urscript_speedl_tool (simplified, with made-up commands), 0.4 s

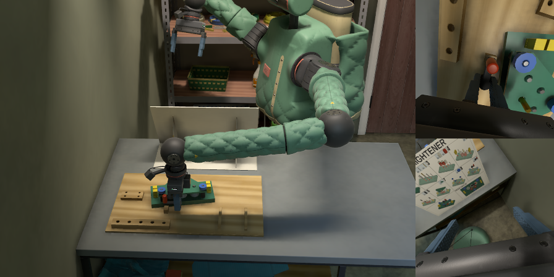R -102 811 1958, -18 90 -39, -91 0 41, 110. L -122 1100 1357, 0 100 0, 5 0 100, 19. Base. Camera 1140, -1 53 85, 100 2 0

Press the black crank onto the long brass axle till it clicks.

right: speedl(in_tool([0.000, 0.000, 0.000, 0.00, 0.00, 0.00]), a=5)
right: rq_move(0)
left: speedl(in_tool([-0.012, 0.087, -0.137, 0.00, -0.01, -0.24]), a=5)
left: rq_move(254)
set_base([0.000, 0.000, 0.000])
